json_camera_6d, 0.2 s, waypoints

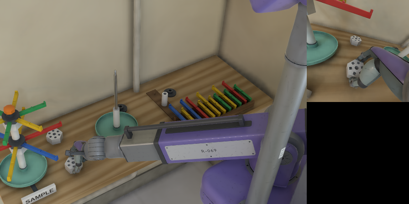R -289 223 1653, -37 74 56, -22 -65 72, 53, tips 15 12 122, 24 80 123, 6 80 123, -9 31 78, -18 32 70. Base. Camera 1297, 3 -75 -66
{"arm": {"position": [-0.289, 0.223, 1.653], "rotation": [-0.903, -0.144, -0.404, -0.219, -0.655, 0.723], "gripper": 0.053, "thumb": [0.015, 0.012, 0.122], "index": [0.024, 0.080, 0.123], "middle": [0.006, 0.080, 0.123], "ring": [-0.009, 0.031, 0.078], "little": [-0.018, 0.032, 0.070]}, "base": [0.000, 0.000, 0.000]}

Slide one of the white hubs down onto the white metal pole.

{"arm": {"position": [-0.289, 0.223, 1.652], "rotation": [-0.902, -0.149, -0.406, -0.218, -0.653, 0.725], "gripper": 0.035, "thumb": [0.017, 0.033, 0.118], "index": [0.023, 0.069, 0.122], "middle": [0.006, 0.070, 0.121], "ring": [-0.009, 0.030, 0.074], "little": [-0.016, 0.031, 0.066]}, "base": [0.000, 0.000, 0.000]}
